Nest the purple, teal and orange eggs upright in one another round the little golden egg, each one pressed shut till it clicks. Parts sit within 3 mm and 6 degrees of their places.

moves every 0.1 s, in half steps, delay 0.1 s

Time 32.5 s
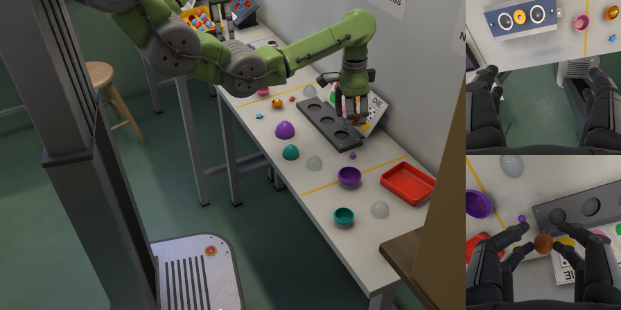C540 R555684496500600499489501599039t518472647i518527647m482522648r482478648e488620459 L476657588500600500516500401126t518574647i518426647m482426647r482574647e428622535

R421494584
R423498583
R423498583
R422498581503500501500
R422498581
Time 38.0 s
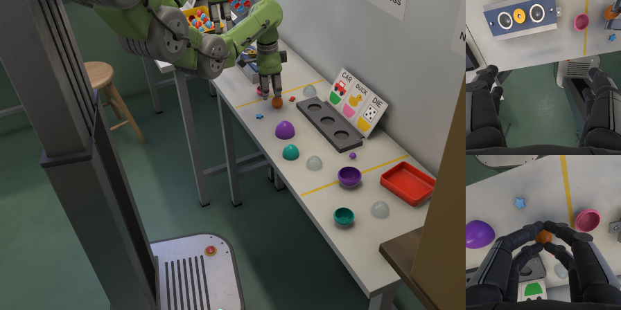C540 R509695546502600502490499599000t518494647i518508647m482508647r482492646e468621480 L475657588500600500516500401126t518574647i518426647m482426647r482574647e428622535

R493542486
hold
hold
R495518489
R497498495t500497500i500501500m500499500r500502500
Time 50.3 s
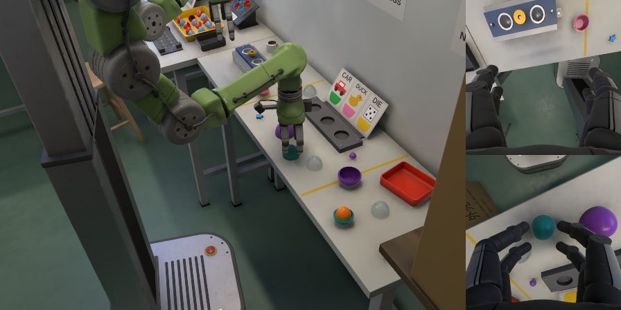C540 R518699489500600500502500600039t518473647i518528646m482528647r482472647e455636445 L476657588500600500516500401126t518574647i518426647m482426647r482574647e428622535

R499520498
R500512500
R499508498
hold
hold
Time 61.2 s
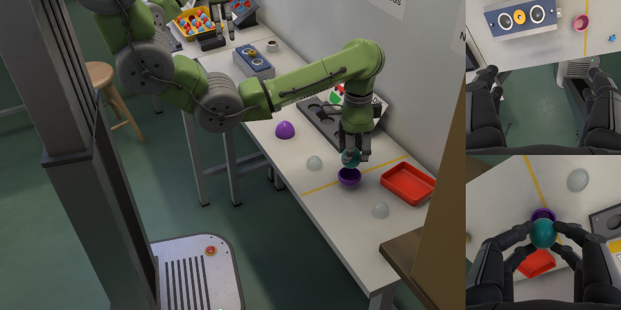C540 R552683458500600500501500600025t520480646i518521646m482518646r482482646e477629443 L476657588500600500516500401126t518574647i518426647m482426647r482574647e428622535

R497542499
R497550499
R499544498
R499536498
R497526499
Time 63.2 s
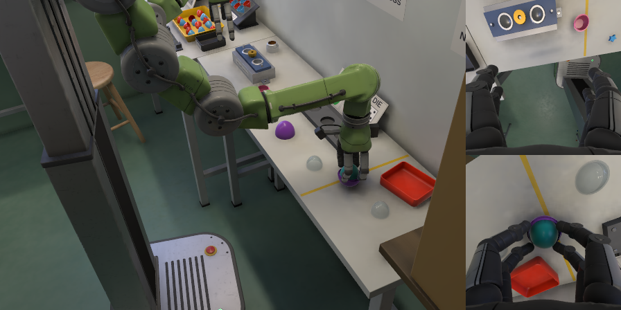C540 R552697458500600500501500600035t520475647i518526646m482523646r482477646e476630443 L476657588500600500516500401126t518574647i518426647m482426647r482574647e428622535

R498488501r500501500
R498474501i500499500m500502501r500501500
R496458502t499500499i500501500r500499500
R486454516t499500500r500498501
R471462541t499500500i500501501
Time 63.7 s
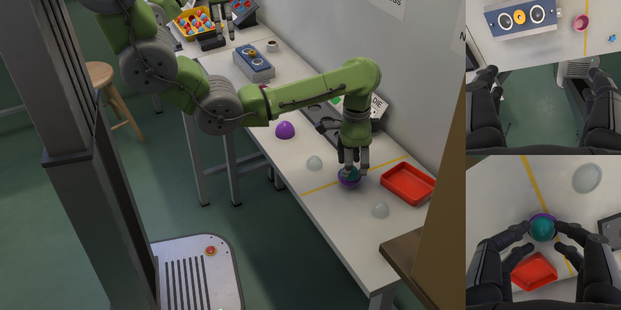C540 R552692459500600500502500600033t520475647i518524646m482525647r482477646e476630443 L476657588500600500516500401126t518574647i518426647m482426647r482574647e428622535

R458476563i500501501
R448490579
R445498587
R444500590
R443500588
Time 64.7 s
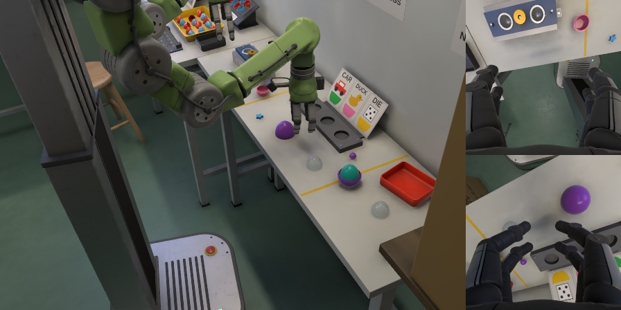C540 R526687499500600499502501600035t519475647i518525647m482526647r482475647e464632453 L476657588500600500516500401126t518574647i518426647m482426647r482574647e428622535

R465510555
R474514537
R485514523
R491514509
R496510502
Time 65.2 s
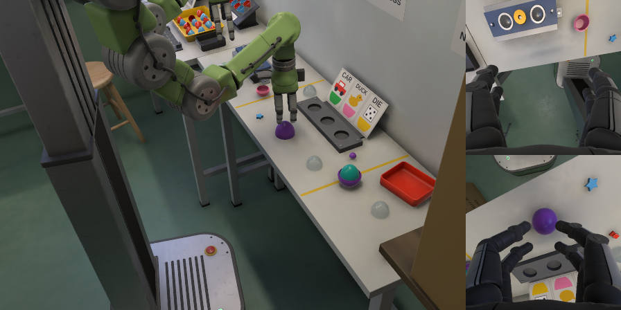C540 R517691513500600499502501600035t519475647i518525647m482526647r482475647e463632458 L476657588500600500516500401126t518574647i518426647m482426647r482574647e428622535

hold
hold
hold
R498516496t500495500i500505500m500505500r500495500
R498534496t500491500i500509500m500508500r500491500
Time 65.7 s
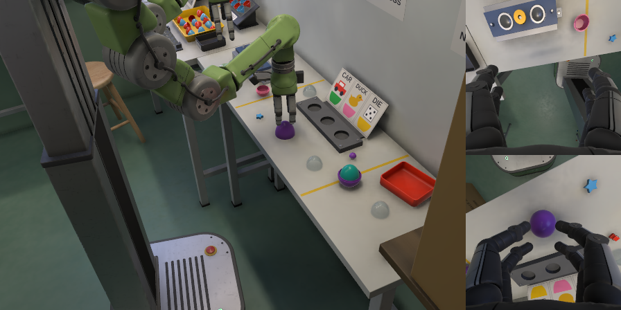C540 R517692514500600500501500600035t519474647i518525647m482526647r482475647e463632458 L476657588500600500516500401126t518574647i518426647m482426647r482574647e428622535

R498542496t500492500i500508500
R499538498
R499532498
R499522498
R499514498
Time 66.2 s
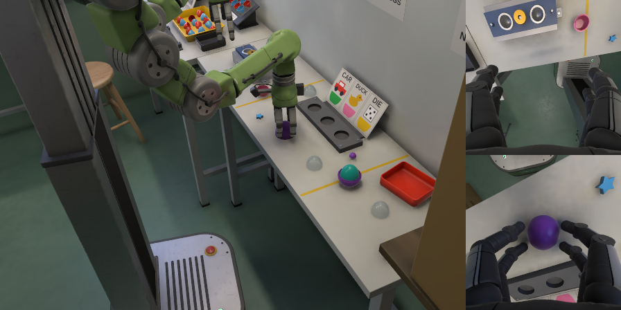C540 R517702513500600500501500600051t519466647i518534647m482533647r482466647e463633458 L476657588500600500516500401126t518574647i518426647m482426647r482574647e428622535

hold
R497502499
hold
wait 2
Rt500505500i500495500m500495500r500505500
hold
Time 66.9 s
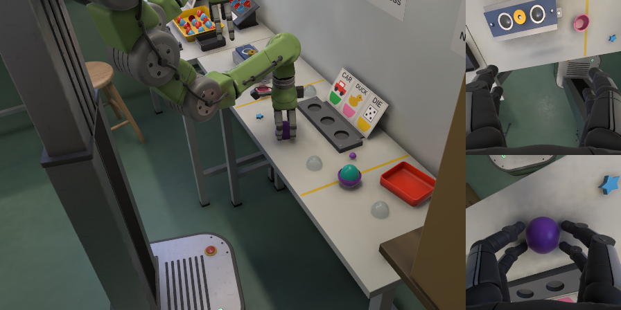C540 R517704514500600500501500600051t519466647i518534647m482533647r482466647e463633458 L476657588500600500516500401126t518574647i518426647m482426647r482574647e428622535

Rt500505500i500495500m500495500r500505500
Rt500505500i500494500m500494500r500505500
Rt500506500i500494500m500494500r500505500
Rt500501500i500494500m500499500r500502500
Rt500506498i500492498m500492498r500508498
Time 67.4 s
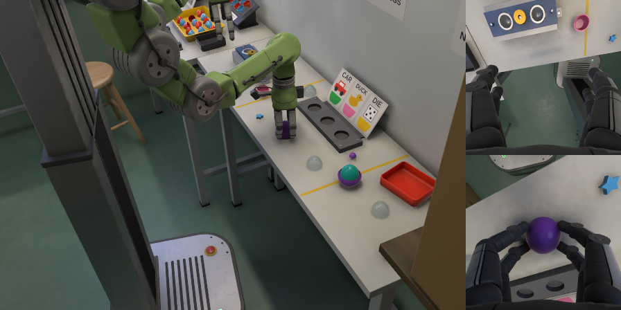C540 R517704514500600500501500600039t519472647i518528647m482528647r482471647e463633458 L476657588500600500516500401126t518574647i518426647m482426647r482574647e428622535

Rt500511496i500484494m500483494r500516495
Rt500517495i500478492m500476492r500523492
Rm500478492
R499494498m500480493
R498486496
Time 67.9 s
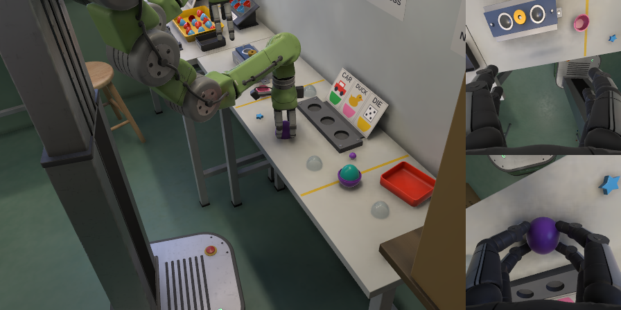C540 R517704513500600500501500600034t519475646i518525646m482525646r482474646e463633458 L476657588500600500516500401126t518574647i518426647m482426647r482574647e428622535

R500472496t499513495
R500456496
R505442488
R514432473
R527436451
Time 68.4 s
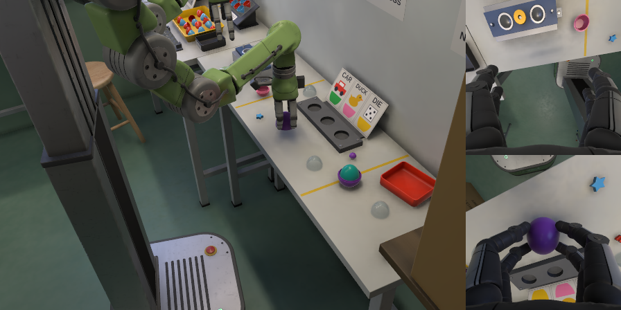C540 R518693512500600500501500600034t518475646i518525646m482525646r482474646e462633457 L476657588500600500516500401126t518574647i518426647m482426647r482574647e428622535

R542454428500500500500
R552472412
R556484405
R557494403
R557496403
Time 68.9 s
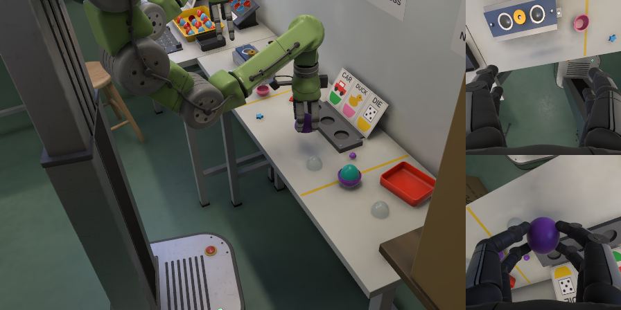C540 R530684492500600501501499600034t518475646i518525646m482525646r482474646e465632451 L476657588500600500516500401126t518574647i518426647m482426647r482574647e428622535

R555498404
R556500405
R552500412
R544502422
R536502438
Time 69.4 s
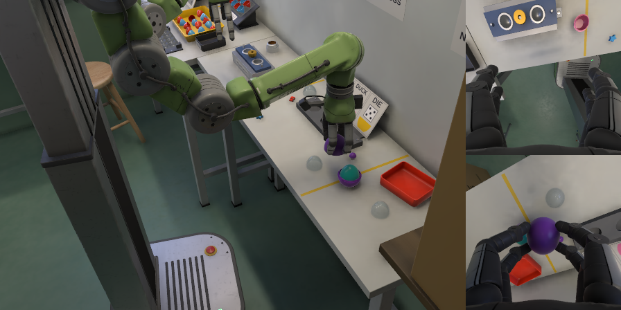C540 R545684468500600501501499600034t518475646i518525646m482525646r482474646e471630445 L476657588500600500516500401126t518574647i518426647m482426647r482574647e428622535

R526504454
R518504469
R509506482
R503504492
hold
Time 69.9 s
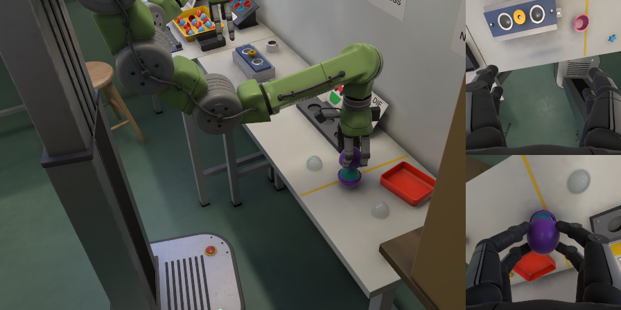C540 R551686458500600500501500600034t518475646i518525646m482525646r482474646e476629443 L476657588500600500516500401126t518574647i518426647m482426647r482574647e428622535

hold
hold
R497516499
R497532499
R498538501
R498532501
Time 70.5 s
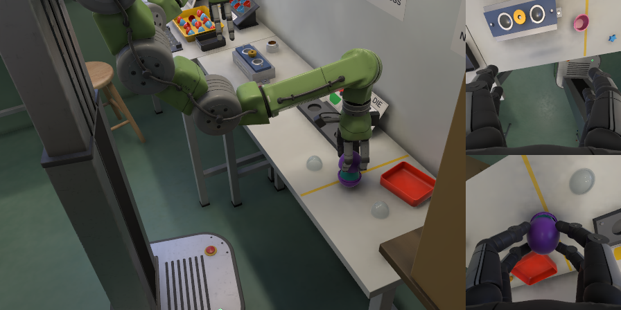C540 R551690458500600500501500600034t518475646i518525646m482525646r482474646e475630443 L476657588500600500516500401126t518574647i518426647m482426647r482574647e428622535

R498526501
R497520499
R497512499
R497508499
R495512498
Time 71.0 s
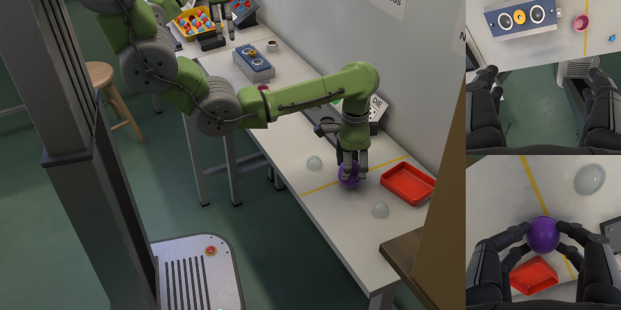C540 R551696458500600500502500600035t518474646i518525646m482526646r482474646e475631443 L476657588500600500516500401126t518574647i518426647m482426647r482574647e428622535

R495518498
R492526497
R489534496
R487536497
R487540497
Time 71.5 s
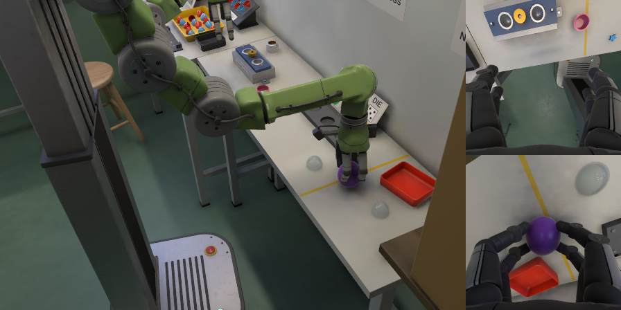C540 R551698458502600500502500600035t519474645i518525646m482526646r482473646e475631443 L475657588500600500516500401126t518574647i518426647m482426647r482574647e428622535

hold
hold
R494516496
R498494496
R499486498
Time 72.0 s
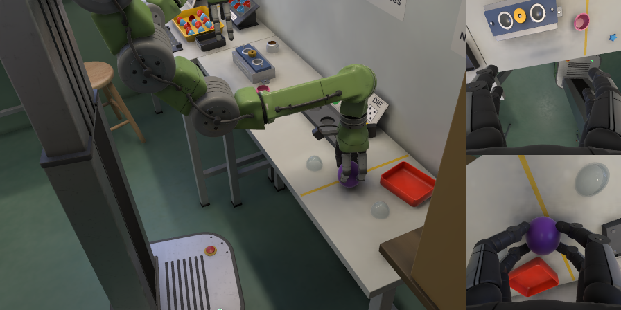C540 R551697458501600500501500600035t519474645i518525646m482526645r482473645e475631443 L475657588500600500516500401126t518574647i518426647m482426647r482574647e428622535

R500482500
R497484499
hold
hold
hold
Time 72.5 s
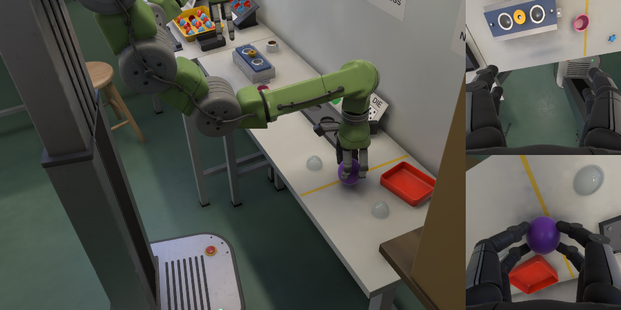C540 R551695458500600500501500600035t519474645i518526646m482526646r482473646e475631443 L476657588500600500516500401126t518574647i518426647m482426647r482574647e428622535

hold
hold
R500500500
hold
hold
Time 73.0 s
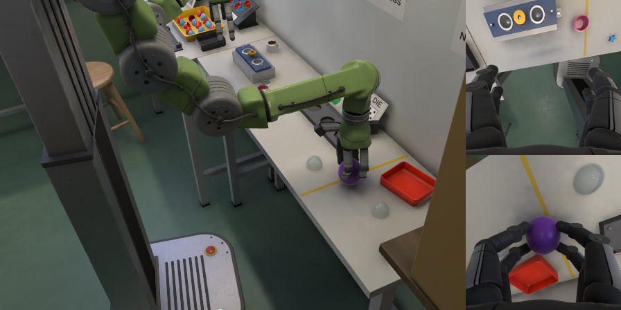C540 R551695458500600500502500600035t519474645i518526646m482526646r482473646e475631443 L476657588500600500516500401126t518574647i518426647m482426647r482574647e428622535

hold
hold
hold
R500504500
R499510498
R497510499
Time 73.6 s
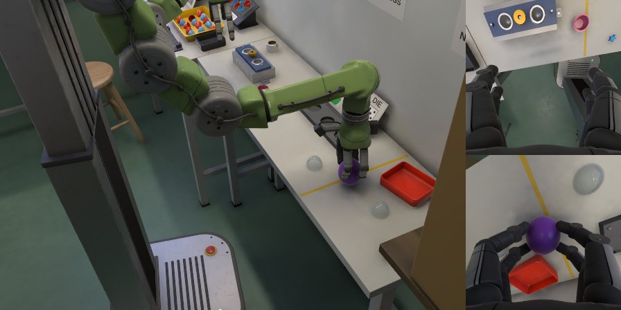C540 R551695458500600500502500600035t519474645i518526646m482526646r482473646e476630443 L476657588500600500516500401126t518574647i518426647m482426647r482574647e428622535

R497506499
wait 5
R497498499
hold
hold
hold
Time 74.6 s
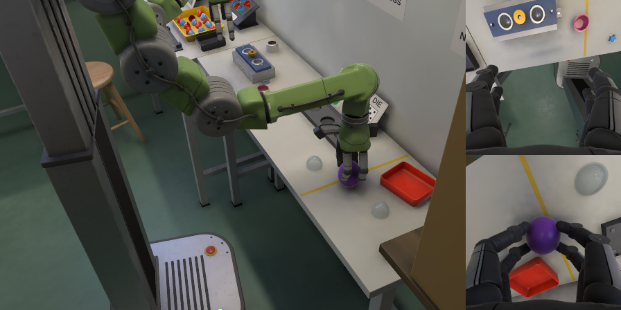C540 R551697458500600500502500600036t519474646i518526646m482526646r482473646e475631443 L476657588500600500516500401126t518574647i518426647m482426647r482574647e428622535

Rt500507498i500489497m500489497r500511497
Rt500501500i500499500m500499500r500501500
Rt500499500i500501500m500501500r500499500
Rt500499500i500501500m500502500r500499500
Rt500498500i500502500m500502500r500498500
Rt500497500i500502500m500502500r500498500
Rt500496500i500504500m500503500r500496500
Ri500503500r500497500
Ri500503500m500503500r500498500
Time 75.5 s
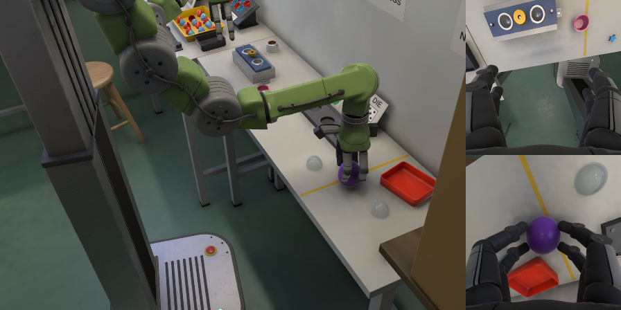C540 R551697458500600500502500600044t519470646i518529646m482530646r482469646e475631443 L476657588500600500516500401126t518574647i518426647m482426647r482574647e428622535

Ri500502500
R497494499t500499500i500502500
R497484499t500499501r500499501
R496468497m500501501
R492452497
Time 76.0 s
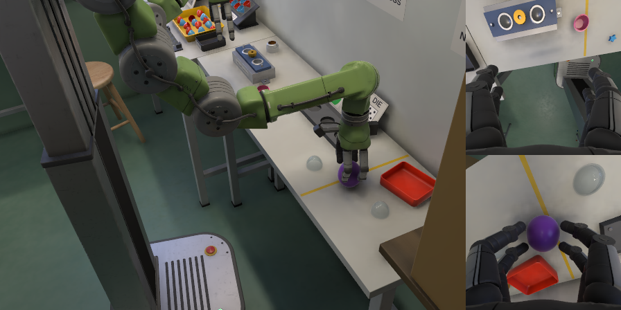C540 R551695458500600500501500600049t519467646i518533646m482532646r482467646e475631443 L476657588500600500516500401126t518574647i518426647m482426647r482574647e428622535

R484436495
R476424492
R467418487
R461418484
R459432485
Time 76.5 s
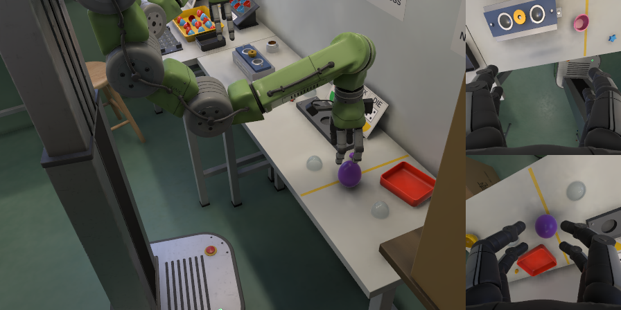C540 R546676456501600500501500600050t519467647i518533646m482533647r482467647e471630442 L476657588500600500516500401126t518574647i518426647m482426647r482574647e428622535

R465448488
R476468492
R490486494
hold
hold
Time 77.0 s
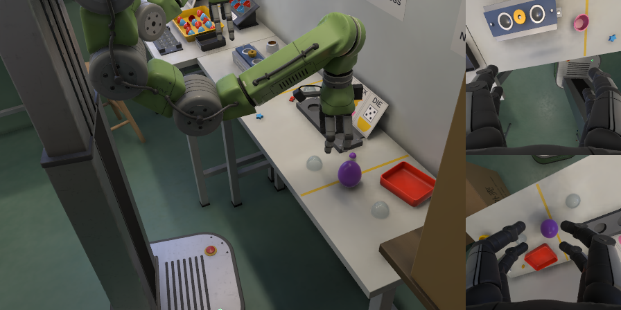C540 R540667454500600500502500600050t519467647i518533646m482533647r482467647e467627440 L476657588500600500516500401126t518574647i518426647m482426647r482574647e428622535

hold
hold
hold
hold
hold
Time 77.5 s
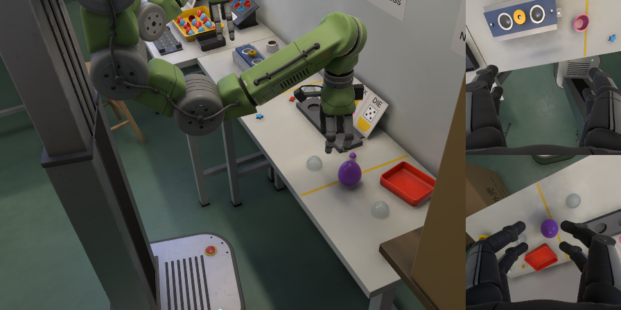C540 R540667454500600500502500600050t519467647i518533646m482533647r482467647e467627440 L476657588500600500516500401126t518574647i518426647m482426647r482574647e428622535

hold
hold
hold
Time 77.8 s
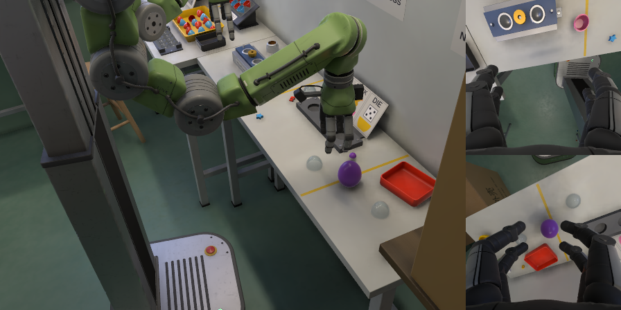C540 R540667454500600500502500600050t519467647i518533646m482533647r482467647e467627440 L476657588500600500516500401126t518574647i518426647m482426647r482574647e428622535

R497498499
done
